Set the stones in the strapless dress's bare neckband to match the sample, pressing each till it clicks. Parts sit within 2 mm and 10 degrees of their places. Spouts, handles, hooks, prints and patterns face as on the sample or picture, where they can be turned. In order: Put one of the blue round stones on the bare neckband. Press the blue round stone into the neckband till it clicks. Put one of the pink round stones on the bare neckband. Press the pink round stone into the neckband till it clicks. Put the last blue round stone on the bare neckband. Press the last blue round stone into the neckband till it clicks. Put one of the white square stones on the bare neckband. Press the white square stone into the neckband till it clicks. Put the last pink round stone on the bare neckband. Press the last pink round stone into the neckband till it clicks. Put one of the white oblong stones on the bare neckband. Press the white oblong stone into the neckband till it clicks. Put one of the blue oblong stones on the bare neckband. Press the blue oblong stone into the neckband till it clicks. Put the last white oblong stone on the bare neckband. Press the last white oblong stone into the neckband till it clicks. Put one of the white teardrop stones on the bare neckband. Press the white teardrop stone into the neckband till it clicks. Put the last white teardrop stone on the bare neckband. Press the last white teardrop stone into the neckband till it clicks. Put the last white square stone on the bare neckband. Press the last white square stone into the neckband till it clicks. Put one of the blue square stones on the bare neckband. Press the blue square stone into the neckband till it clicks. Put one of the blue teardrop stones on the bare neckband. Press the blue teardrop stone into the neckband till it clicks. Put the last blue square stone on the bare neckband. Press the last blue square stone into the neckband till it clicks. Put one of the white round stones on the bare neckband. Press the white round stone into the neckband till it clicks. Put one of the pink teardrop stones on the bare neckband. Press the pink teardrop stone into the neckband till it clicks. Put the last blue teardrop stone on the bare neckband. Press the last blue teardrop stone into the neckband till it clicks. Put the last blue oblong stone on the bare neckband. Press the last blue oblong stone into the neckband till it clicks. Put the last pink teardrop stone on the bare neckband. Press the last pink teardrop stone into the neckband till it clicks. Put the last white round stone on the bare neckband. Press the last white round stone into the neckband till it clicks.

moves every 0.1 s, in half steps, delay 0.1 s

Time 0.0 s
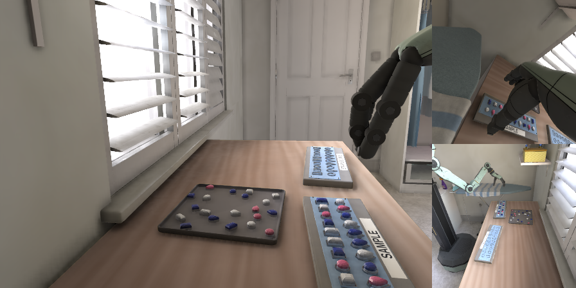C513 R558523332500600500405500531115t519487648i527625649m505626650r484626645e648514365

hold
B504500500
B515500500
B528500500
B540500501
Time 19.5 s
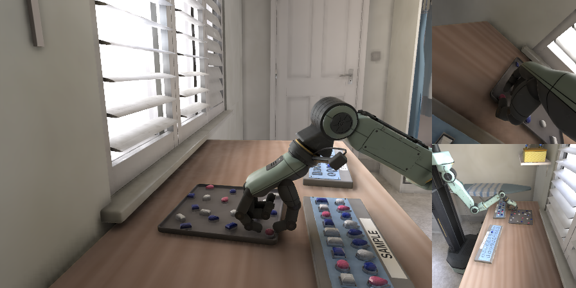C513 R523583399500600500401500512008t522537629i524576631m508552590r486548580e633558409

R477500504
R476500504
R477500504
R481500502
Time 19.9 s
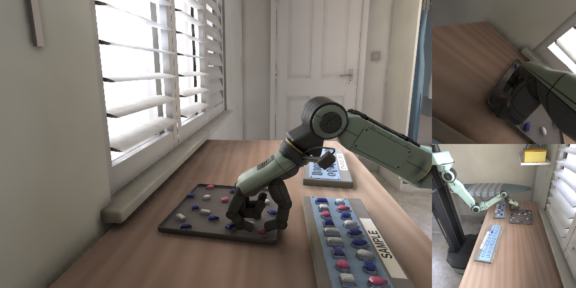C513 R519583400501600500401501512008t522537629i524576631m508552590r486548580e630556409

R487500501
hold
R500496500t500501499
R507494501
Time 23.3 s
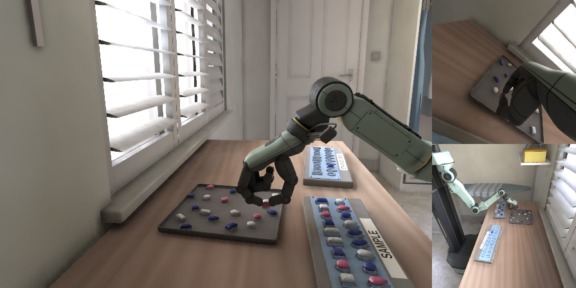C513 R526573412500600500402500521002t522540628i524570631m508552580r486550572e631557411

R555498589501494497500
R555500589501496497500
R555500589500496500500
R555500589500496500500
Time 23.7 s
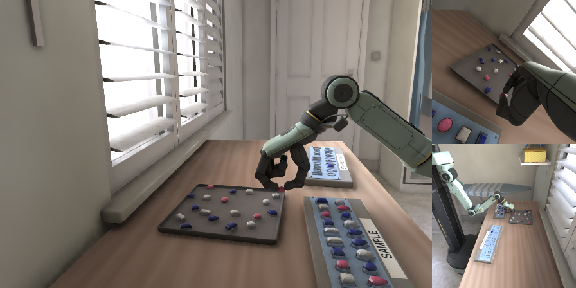C513 R540572434499600500402499518003t522540628i524570631m508553580r486550571e642561419

R555500589501496497500
R555500589501496497500
R555502589502496499500
R555500587500496500500
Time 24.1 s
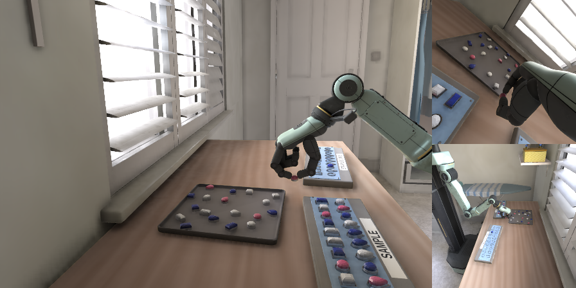C513 R551572452500600500401500515003t522540628i524570631m508553580r486550571e647562423

R555500589500496500500
R555500589501496497500
R557500588501496497500
R555500587502496499500
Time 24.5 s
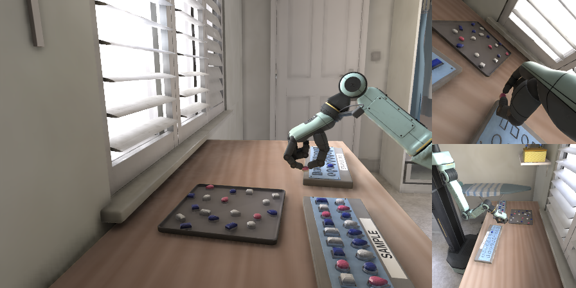C513 R565572474500600500401500511003t522540628i524570631m508553580r486550571e651562430

R553500584502496499500
R546500573499496498500
R539504562499496498500
R528510547
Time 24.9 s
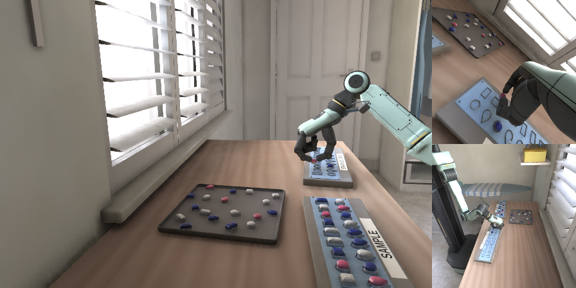C513 R574573489500600499400500508003t522540628i524570631m508553580r486550571e652561435

R518518531
R509516516502500499500
R504508505
hold
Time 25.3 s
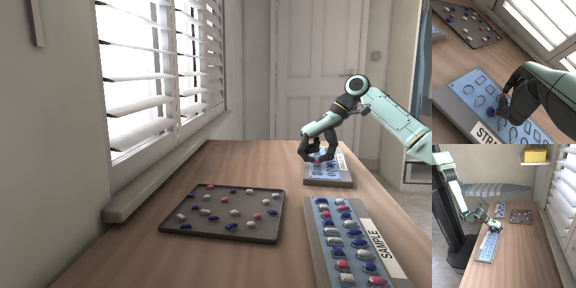C513 R578576495500600500400500507003t522540628i524570631m508553580r486550571e653561438

hold
hold
R500510500t500502500i500498499
R500516500t499500500i500499500
Rt500499500i500501500
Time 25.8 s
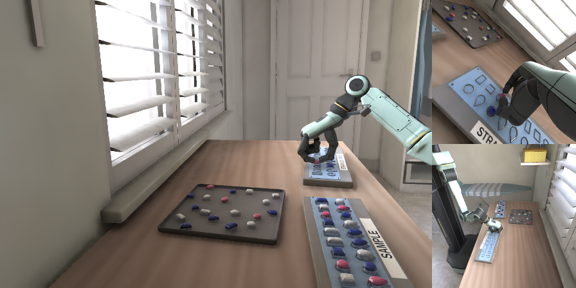C513 R578576495500600500400500507003t522540629i524570631m508553580r486550571e654561438

R500498500
R500490500t501498500i500502500
R500484500t500498500i499504500m500500504r500499503
R500488500t500499500m500500506r500498505
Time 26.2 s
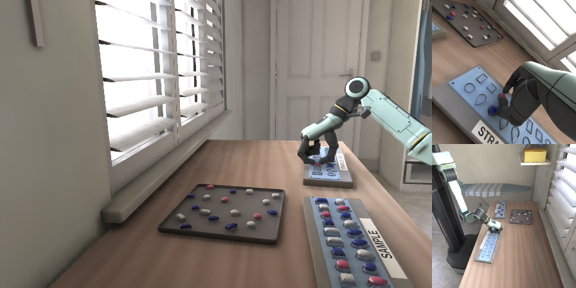C513 R578576495500600500400500507005t522538629i524572631m508553580r486550571e654561438

Ri500502500m500500507r500499506
Rt500501500m500500505r500499505
hold
R497500499m499500502
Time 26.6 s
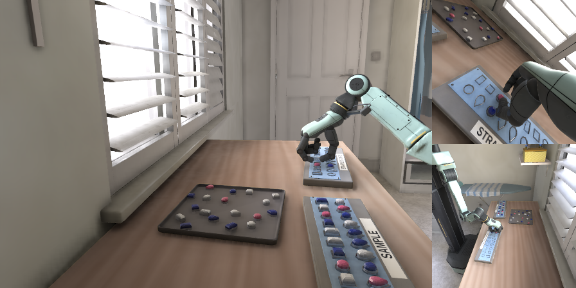C513 R578575495500600500400500507007t522538629i524575631m508553587r486549578e654561438

R485500500r500500501
R474506501
R482520499
R496534500
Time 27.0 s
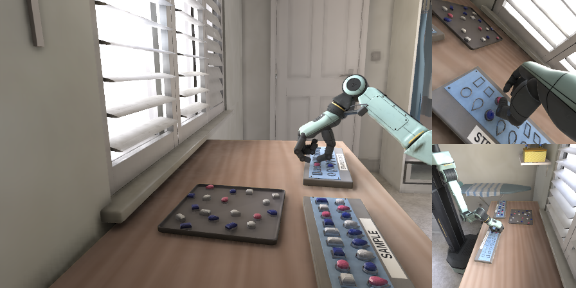C513 R575576495500600500400500507006t522538629i524575631m508553589r486548579e652560439

R506544499
R506552499
R502550499t500496506
Rt500494509
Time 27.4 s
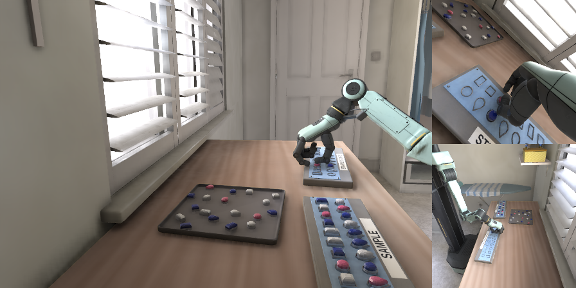C513 R575579495499600501400499507001t522543620i524575631m507553589r486548580e653561437

Rt500492511
Rt500491513
R498538501t500487515i499503500
R498514501t500484515i499504500
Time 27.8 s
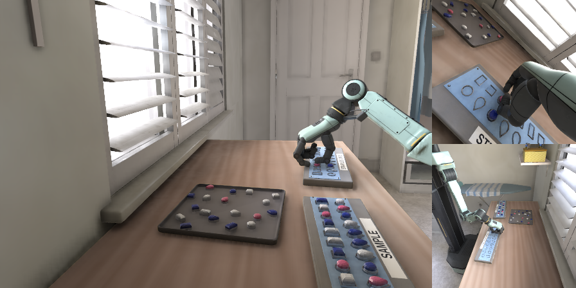C513 R575579495500600501400500507001t522543620i524575631m507553589r486548580e653561437

R497490499t500481515
R492482493498502501500t500481512
R485478487499504503500t500484507
R467482475501510502500
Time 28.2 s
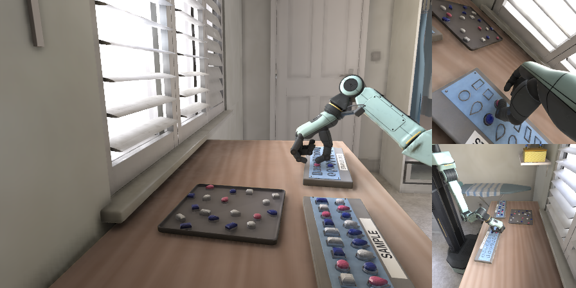C513 R573575494500600500400500508018t522528635i523578631m507553589r486548580e651560439

R446488467500514500500t500503497
R427494460500516500500t500510493
R415498453501520502500t500511493
R413500449501522502500
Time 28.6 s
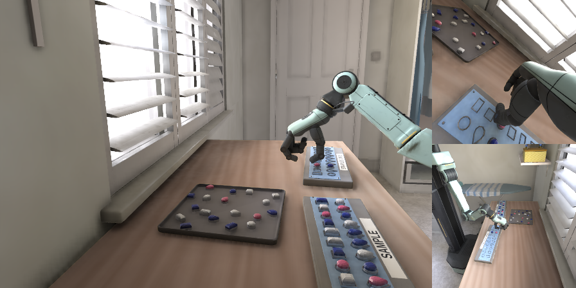C513 R563572488501600500402501517019t522528633i523578631m507553589r486548580e647559437

R413500447501522502500
R411500448501522502500
R411502448500520500500
R412502450501520502500
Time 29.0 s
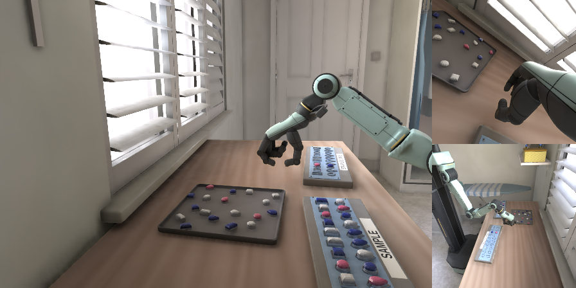C513 R541573475501600500406501535012t522534629i523578631m507553589r486548580e635556432

R413506449501522502500
R414510451501522502500
R418514454501520502500
R431518459501516502500
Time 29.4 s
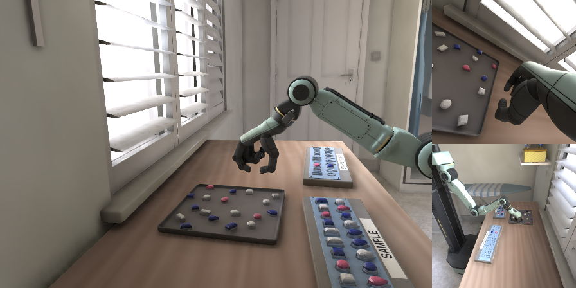C513 R522574464501600500413500550012t522534629i523578631m507553589r486548580e623552428

R447522469501512502500
R462528480501510502500
R476530487
R490520493
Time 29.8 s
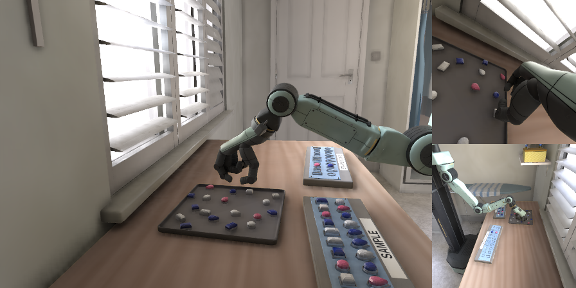C513 R511580458500600500418500558012t522534629i523578631m507553589r486548580e618549425

R497506499
R501500502498502501500
hold
R500500500500500500500
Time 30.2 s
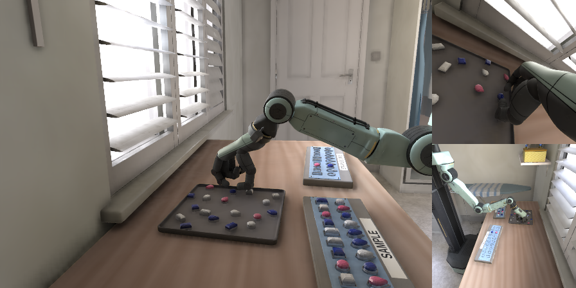C513 R510581457500600500419500558012t522534629i523578631m507553589r486548580e618549425

Rt500498500i500498500
R497506499500508500500t500502500i501494500
R495512498500514500500
R495512498500510500500t500504500i501494500
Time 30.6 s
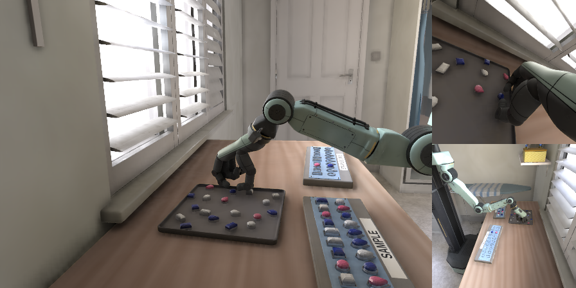C513 R510583457500600500422500562009t522535629i524574631m507553589r486548580e617549425

R498508501t500503500i500494500
Rt500503500i500494500
Rt500503500i501494500
Rt500499499i500498499
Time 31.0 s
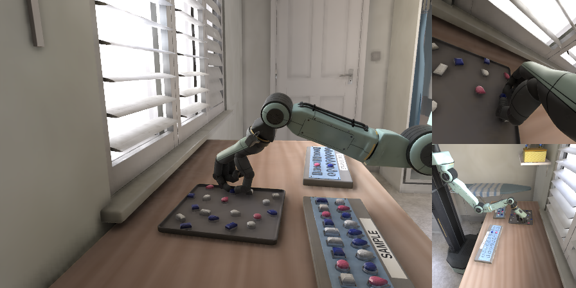C513 R509583457500600500423500564003t522538630i524569632m507552589r486548580e617549425

Rt500501498i500497497m500500498r500500498
Ri500497497m501500496r500500496
Rt501504499i501497499
Rm500500496r500500496
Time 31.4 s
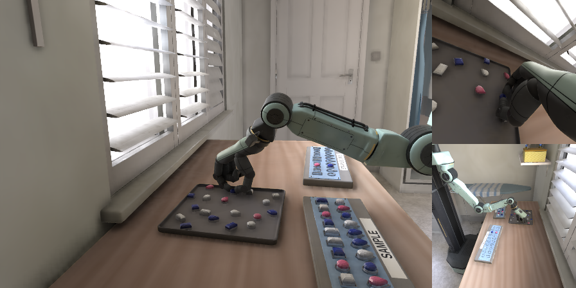C513 R509584457500600500423500564004t522537629i524568631m508553586r486548577e617549425

Rm500500496r500500497
R499494498m500500496r500501497
R499488498
R500482500
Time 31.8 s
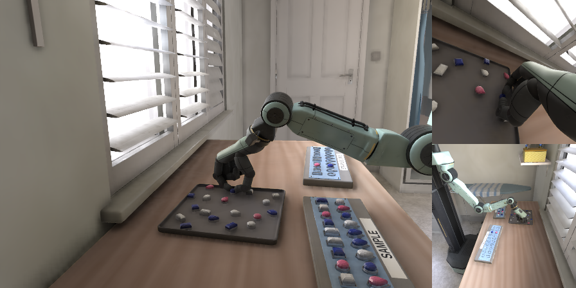C513 R509583457500600500423500564003t523538629i525568631m508553582r486549573e617549424

R503480501i500496498m500500499r500501498
R510474508
R519468518
R533470529
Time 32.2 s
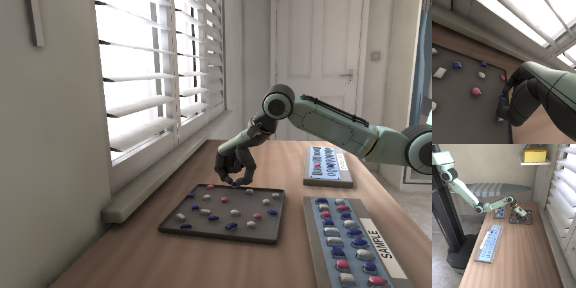C513 R511578458500600500423500564003t523538629i524568631m508553581r486550571e617548425

R547476540500498500500
R563484553
R574490561
R578494566499498498500
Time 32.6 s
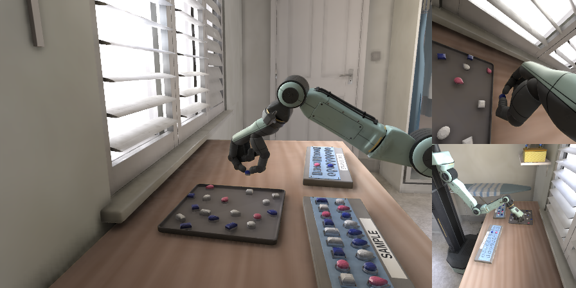C513 R523573468499600500422499563003t523538629i524568631m508553580r486550571e622551428

R578498566
R578502566499498498500
R578502566502496499500
R576500567
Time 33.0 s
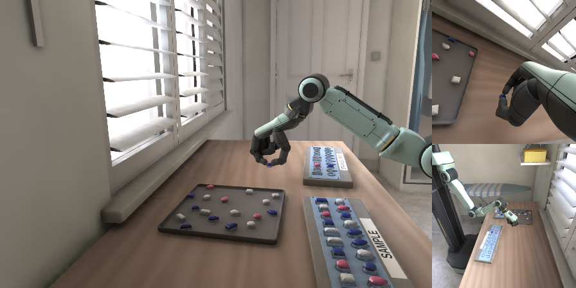C513 R540572483500600500421500561003t523538629i524568631m508553580r486550571e633556433

R576500567499498498500
R576500567499498498500
R578500566
R578500566500498500500
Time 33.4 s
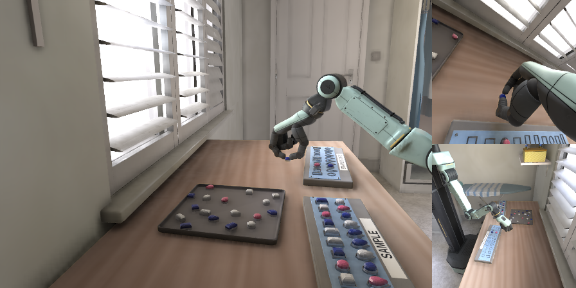C513 R559572499500600500420500560003t523538629i524568631m508553580r486550571e643558437

R577500564
R578500566501498497500
R576500567501498497500
R576500567500498500500
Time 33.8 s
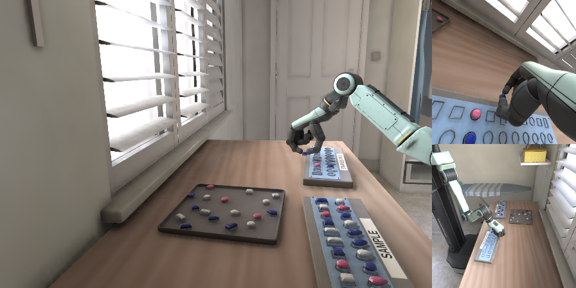C513 R576572514500600500419500558003t523538629i524568631m508553580r486550571e650559442

R578500566500498500500
R577500564
R571500560501498497500
R558502551
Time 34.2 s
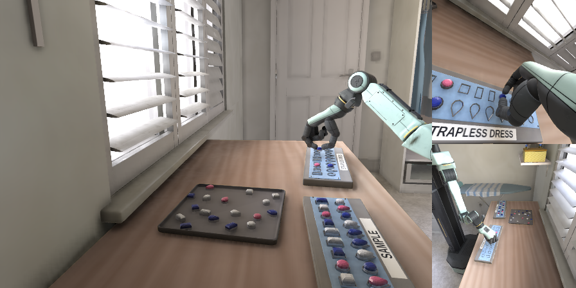C513 R591572526500600500418500557003t523537629i524568631m508553580r486550571e654558447

R547506540500498500500
R532514527
R521518517
R510512507
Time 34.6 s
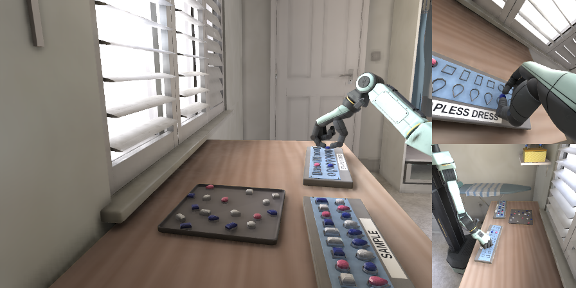C513 R601575535500600500417500556003t523538629i524568631m508553580r486550571e657557451

hold
hold
hold
R498510501t500502499i500498499
R498518501t499500500i500499500
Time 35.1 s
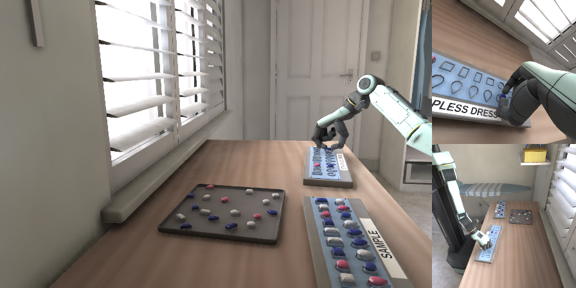C513 R601576535500600500417500556003t523538629i524568631m508553580r486550571e657557451

Rt500499500i500501500
R500498500
R500490500t501498500i500502500
R502482499i499502500
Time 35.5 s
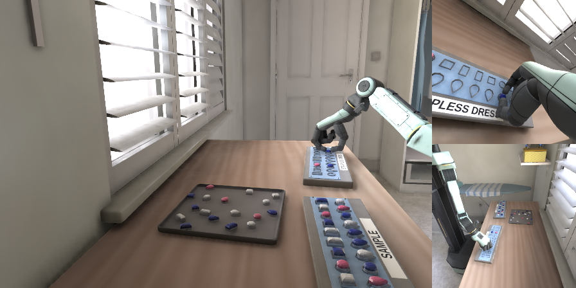C513 R601578535500600500417500556005t522537629i524569631m508553580r486550571e658557450

R501486497t500500499i499504500m500500504r500499504
Rt500502500m500500507r500499506
R500500500t500504500i500502499m500500507r500499506
Rm500499504r500499505
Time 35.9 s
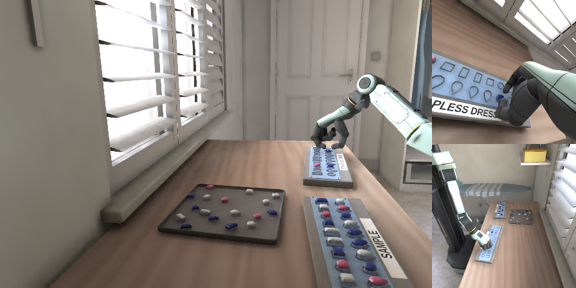C513 R601575535500600500417500556007t523536629i524572631m508552584r486549574e657557451

R498500501m500500503
R488502508t499501500
R479506512r500500501
R486520508
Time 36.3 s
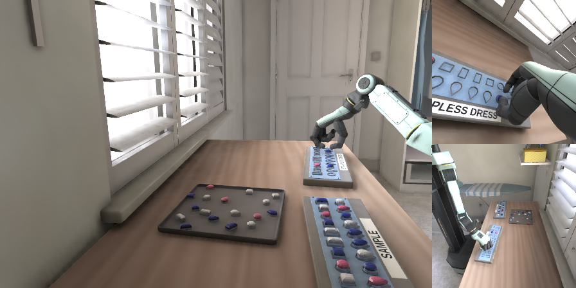C513 R600575536500600500417500556004t523539629i524573630m508552589r487548579e657557452

R498534501
R505544496t500499501
R506552495
R504550498t501496506
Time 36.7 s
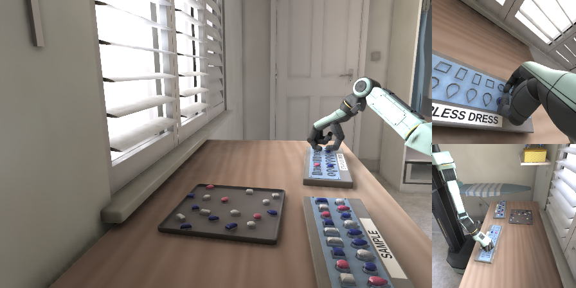C513 R599578536499600501417499556000t522544622i524573630m508552589r487548579e657557451

Rt501493509
Rt501492512
Rt501491513
R500540500t500486512i499504500
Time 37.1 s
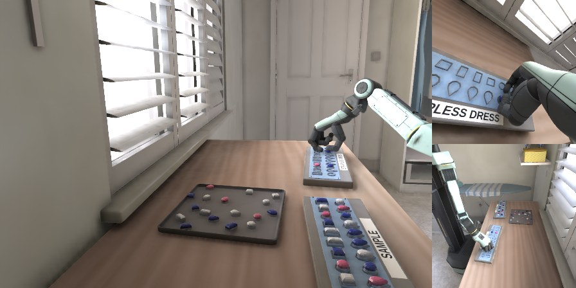C513 R599579536499600501417499556000t522545621i524573630m508552589r487548579e657557451

R499516498t500481514i499505500
R497490497t500479513
R493478490t501478512
R487476477500498500500t501483507i500501500
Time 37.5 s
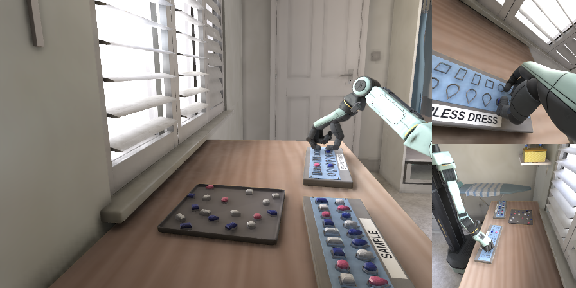C513 R598576537500600500417500556008t522537629i523577630m508552589r487548579e656557452

R473482464501496502500t500495501
R455488454501494502500t499508495
R441496441500492500500t499512493
R431500430500492500500
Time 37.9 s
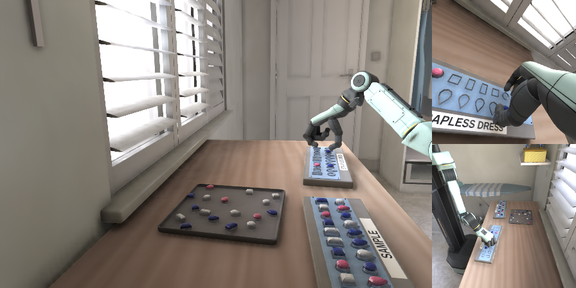C513 R593572529500600500416500554021t522525634i523578630m508552589r487548579e654557450

R426500424500492500500
R426500424500490500500
R427500425500490500500
R427500425498490501500
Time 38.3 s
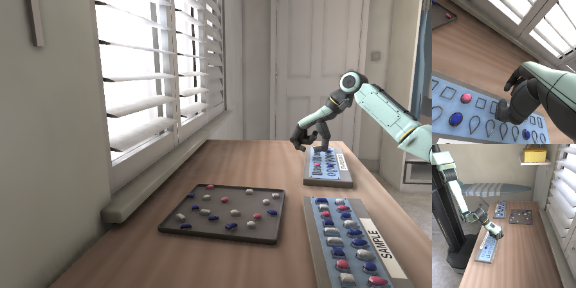C513 R575572511500600501412500547012t522534629i523578631m508552589r487548579e649559442

R427500425498490501500
R427500425498490501500
R427500425501492502500
R427500425501492502500
